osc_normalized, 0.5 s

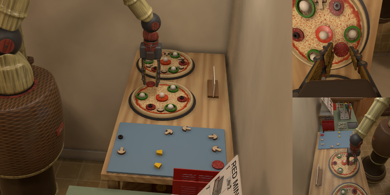R 493 360 84, 0 0 -100, -99 -14 0, 42. Base. Camera 827 -1168 1042, -19 81 -56, 97 22 0

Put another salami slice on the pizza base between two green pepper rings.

[0.023, 0.221, -0.136, -0.003, -0.003, -0.192, 0.36, 0.000, 0.000, 0.000]
